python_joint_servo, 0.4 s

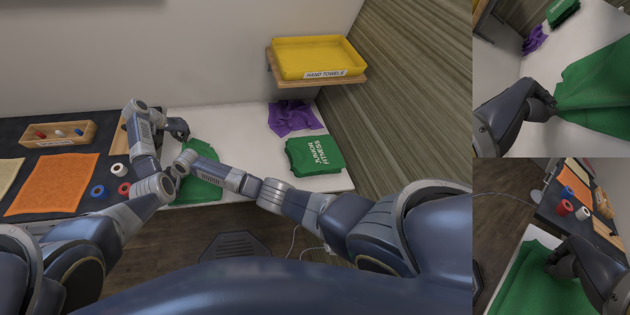R joints -31 37 -36 52 35 -54 -27, 383 224 829, -2 -8 -100, 17 98 -8, 0, tips 15 37 126, 21 51 126, 3 51 127, -13 47 122, -27 49 109. L joints 0 43 20 51 22 -89 -91, 585 188 898, 4 5 -100, -26 96 4, 0, tips 15 -38 125, 22 -52 126, 4 -49 126, -12 -47 121, -27 -49 109. Torso joints 692. Base. Head -6 60. Camera 101 -6 1536, 49 -5 -87, -11 -99 0
right.servo_j([-0.539, 0.645, -0.634, 0.900, 0.612, -0.936, -0.464])
right.gripper.move(0.000)
right.move_thumb(0.015, 0.037, 0.126)
right.move_index(0.021, 0.051, 0.126)
right.move_middle(0.003, 0.051, 0.127)
right.move_ring(-0.013, 0.047, 0.122)
right.move_little(-0.027, 0.049, 0.109)
left.servo_j([0.008, 0.751, 0.342, 0.889, 0.378, -1.559, -1.592])
left.gripper.move(0.000)
left.move_thumb(0.015, -0.038, 0.125)
left.move_index(0.022, -0.052, 0.126)
left.move_middle(0.004, -0.049, 0.126)
left.move_ring(-0.012, -0.047, 0.121)
left.move_little(-0.027, -0.049, 0.109)
torso.move(0.692)
base.move(0.000, 0.000, 0.000)
head.move(-0.106, 1.048)

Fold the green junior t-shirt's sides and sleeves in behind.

right.servo_j([-0.536, 0.643, -0.634, 0.908, 0.610, -0.941, -0.462])
right.move_thumb(0.022, 0.087, 0.096)
right.move_index(0.018, 0.025, 0.112)
right.move_middle(0.005, 0.035, 0.118)
right.move_ring(-0.013, 0.048, 0.122)
left.servo_j([0.008, 0.751, 0.342, 0.890, 0.378, -1.561, -1.591])
left.move_thumb(0.022, -0.085, 0.097)
left.move_index(0.018, -0.025, 0.112)
left.move_middle(0.005, -0.035, 0.118)
